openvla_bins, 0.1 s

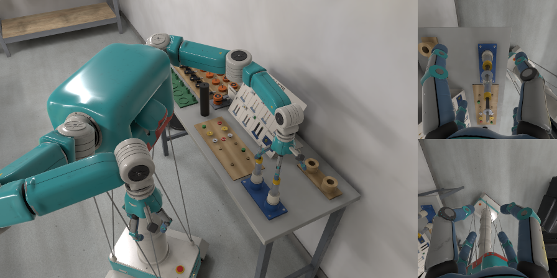R -144 201 794, 1 74 67, -92 -26 30, 62, tips 0 -38 123, 38 0 123, 0 38 123, -38 0 123. L 253 86 1181, 1 74 67, -33 64 -70, 123, tips 0 68 125, 84 0 117, 0 -68 125, -85 0 117. Base. Camera 1120, -1 -74 -67

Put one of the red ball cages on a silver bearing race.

128 128 128 128 128 128 126 128 128 128 128 128 128 128 128 128 128 128 128 128 128 128 128 128 128 255 128 128 128 132 128 125 128 128 128 123 128 124 128 128 128
